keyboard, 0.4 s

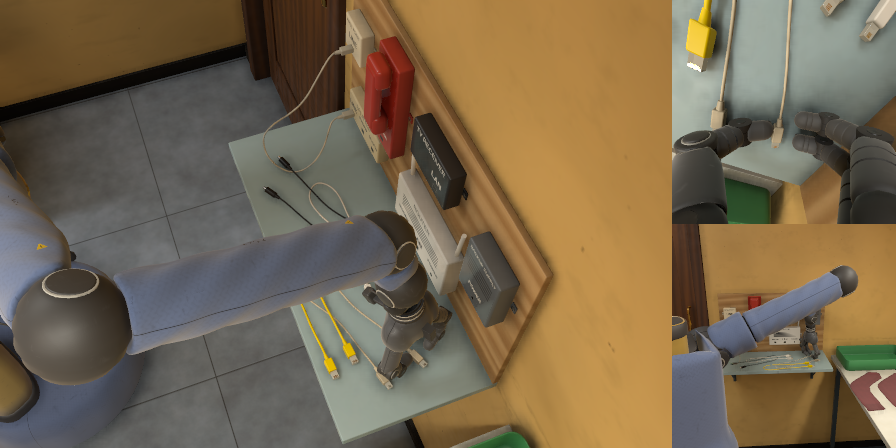R 139 1232 511, 16 99 0, 64 -11 76, 23, tips 0 -24 159, 15 21 160, -15 21 160. Base. Camera 1238, 0 85 53, 100 0 0

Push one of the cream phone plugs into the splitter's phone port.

> a1 f2 s1 x1
